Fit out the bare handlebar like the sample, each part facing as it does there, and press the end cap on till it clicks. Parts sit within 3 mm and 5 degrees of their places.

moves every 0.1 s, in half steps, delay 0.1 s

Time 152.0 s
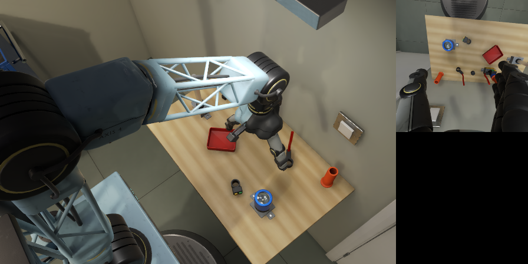C560 R512705352500600499440500580152t500408676i530590678m500590678r470590678e434574294

hold
Ri500503499r500503499
Ri500513494r500513494
Ri500520490r500520490
Ri500528483r500528483
Ri500521485r500521485
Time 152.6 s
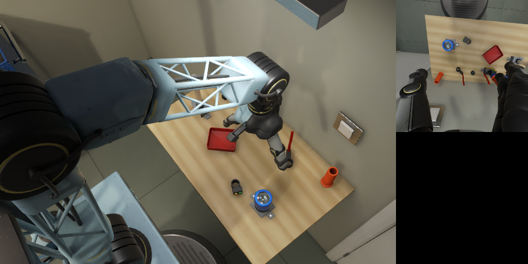C560 R512705352500600499440500580152t500408676i530602673m500590678r470602673e434574294

Ri500511491r500511491
Ri500505496r500505496
hold
Ri500507494r500507494
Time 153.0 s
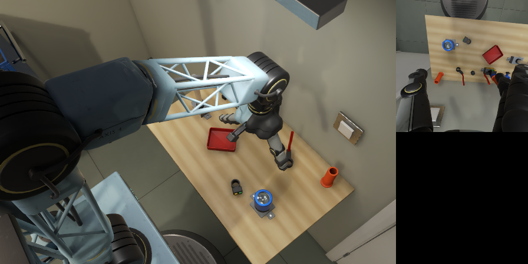C560 R512705352500600499440500580152t500407676i530619662m500590678r470619662e434574294

R500496500t500504500m500497500
R502490500t500507500m500493500
R505484503t500510500m500490500
R513480507t500510499m500490499
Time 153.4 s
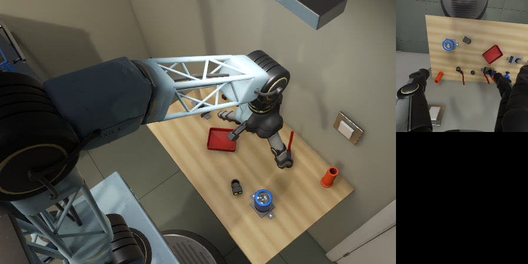C560 R513704353500600499440500580148t500413676i530624657m500584679r470624657e433574294

R522482511500498500500t500510499m500490499
R533486517500496500500t500508500m500490500
R541498521500494500500t500506500m500490500
R542512523500492500500t500506500m500489500
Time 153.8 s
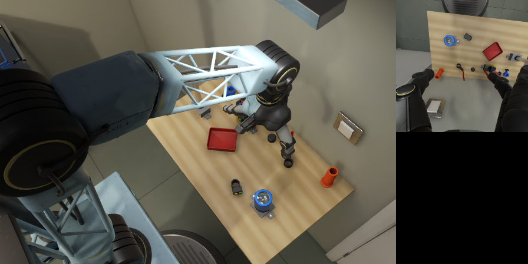C560 R518700356500600500439500579124t500424676i530625657m500571678r470625657e436575295

R541526521500488500500t500507500m500489500
R537536518500486500500t500508500m500489500
R533542517500486498500t500508499m500489500
R530544515500486498500t500508500m500488500
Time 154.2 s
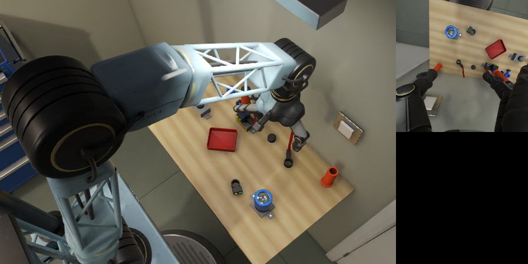C560 R527707360499600499432500573103t500432676i530625657m500558678r470625657e446578301

R528546514500484498500t500508500m500488500
R528546514502484498500t500509500m500488500
R528546514502484500500t500510500m500489500
R526546514500482500500t500510500m500489500
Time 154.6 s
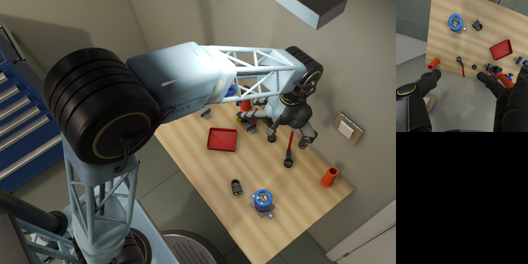C560 R533717363499600500423500564080t500441676i530625657m500544678r470625657e455581307

R522550513500482498500t500509500m500495500
R520552510500482498500t500509500m500495500
R517550508500482498500t500510500m500496500
R517552508502482498500t500511500
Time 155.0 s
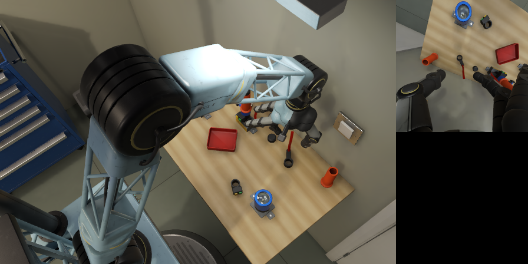C560 R538728366500600499415500553061t500451676i530625657m500536678r470625657e465586311

R513554507502482500500t500512500
R513554507500484500500t500504499i500499501m500493499r500499501
R511554506500484498500t500511497i500496503m500481495r500496503
R507554504500482498500t500502500i500500499m500501500r500500499
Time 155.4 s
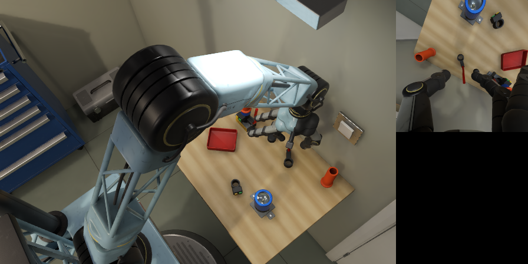C560 R541740367500600500409500541045t500461676i530624657m500530678r470624657e473591315

R506554501500482500500t500502500i500502498r500502498
R507554504500484500500t500500501
R505556503500486498500i500501499r500501499
R503554503500486498500
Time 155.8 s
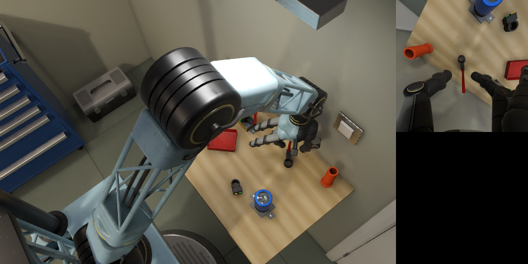C560 R543752368500600499404500529044t500465675i530625656m500532678r470625656e481597318

R502554500500486500500
R504554501502488500500e527528516
R502546500502490500500e523524517
R500538502500492498500e520520512
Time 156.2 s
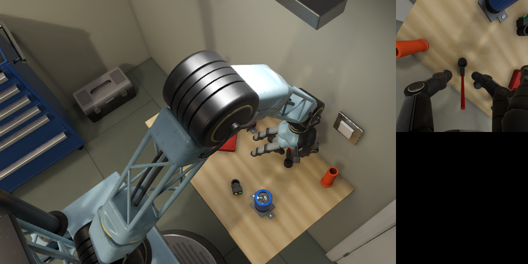C560 R543764368500600500402500519044t500465676i530624657m500533678r470624657e488603321

R500534500500494498500e518518510
R500534498500496500500
R500524500500496500500
hold
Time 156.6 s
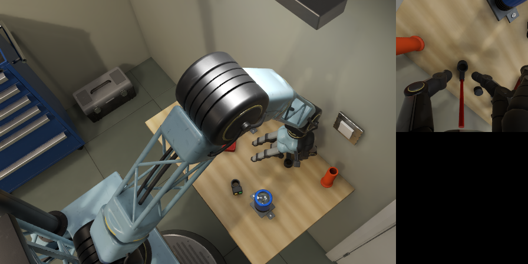C560 R543772369500600500401500515044t500465676i530624657m500533678r470624657e492608323

R500500500
hold
hold
R500504500
R498512498
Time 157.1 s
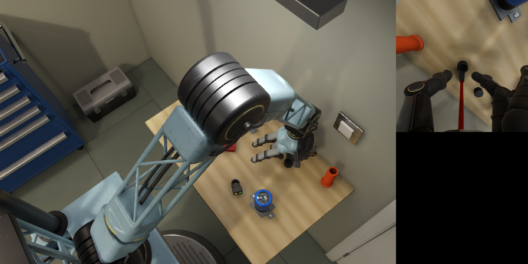C560 R543772369500600500401500514044t500465676i530624657m500533678r470624657e493608324

R498524498
R497534497
R498536498
R498532498
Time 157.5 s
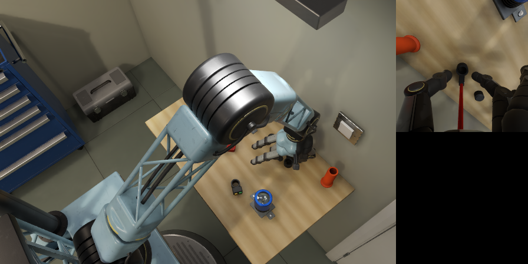C560 R543776368500600500401500514044t500465676i530624657m500533678r470624657e495611325

R500524500
R500514500
R500506500
hold
